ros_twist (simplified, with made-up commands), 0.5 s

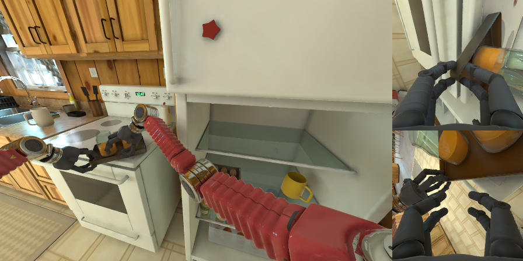R 739 12 85, 31 60 -73, -3 -77 -64, 41, tips 18 -29 147, 18 29 146, -18 29 146, -18 -29 147. L 811 130 17, 47 -50 -73, 50 -53 68, 10, tips 17 16 145, 18 -10 147, -18 -12 146, -18 14 145. Camera 126 -46 421, 78 -46 -42, -50 -86 0

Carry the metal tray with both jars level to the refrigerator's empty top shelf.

right_twist: {linear: {x: 0.000, y: 0.000, z: 0.000}, angular: {x: 0.00, y: 0.00, z: 0.00}}
right_gripper: {position: 0.041}
right_thumb: {thumb_x: 0.000, thumb_y: 0.000, thumb_z: 0.000}
right_index: {index_x: 0.000, index_y: 0.000, index_z: 0.000}
right_middle: {middle_x: 0.000, middle_y: 0.000, middle_z: 0.000}
right_ring: {ring_x: 0.000, ring_y: 0.000, ring_z: 0.000}
left_twist: {linear: {x: -0.015, y: 0.040, z: 0.000}, angular: {x: 0.00, y: -0.01, z: -0.06}}
left_gripper: {position: 0.001}
left_thumb: {thumb_x: 0.000, thumb_y: -0.002, thumb_z: -0.004}
left_index: {index_x: 0.000, index_y: 0.002, index_z: -0.006}
left_middle: {middle_x: 0.000, middle_y: 0.004, middle_z: -0.004}
left_ring: {ring_x: 0.000, ring_y: -0.004, ring_z: -0.004}
